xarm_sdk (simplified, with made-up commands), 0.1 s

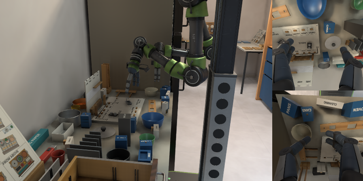R 275 -260 164, 4 0 -100, -12 99 0, 40, tips 0 -27 144, 12 29 146, -12 29 146. L 377 175 234, 12 0 -99, 17 98 2, 126, tips 0 72 145, 12 -71 146, -12 -71 146. Base. Camera 145 1412 640, 16 -93 -32, -99 -16 0
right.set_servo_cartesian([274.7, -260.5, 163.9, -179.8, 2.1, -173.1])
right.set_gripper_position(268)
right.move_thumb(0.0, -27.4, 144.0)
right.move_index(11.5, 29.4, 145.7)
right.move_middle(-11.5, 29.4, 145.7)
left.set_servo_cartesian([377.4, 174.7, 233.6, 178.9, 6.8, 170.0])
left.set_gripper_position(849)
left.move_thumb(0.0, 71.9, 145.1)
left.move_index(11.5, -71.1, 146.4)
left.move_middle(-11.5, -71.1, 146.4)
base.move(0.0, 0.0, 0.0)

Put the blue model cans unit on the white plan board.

right.set_servo_cartesian([253.0, -277.8, 148.6, -179.7, 1.1, -174.1])
right.set_gripper_position(339)
right.move_thumb(0.0, -34.9, 145.4)
right.move_index(11.5, 32.8, 146.5)
right.move_middle(-11.5, 32.8, 146.5)
left.set_gripper_position(850)
left.move_thumb(0.0, 71.5, 145.6)
left.move_index(11.5, -71.4, 146.3)
left.move_middle(-11.5, -71.4, 146.3)
base.move(-0.1, 0.0, 0.0)
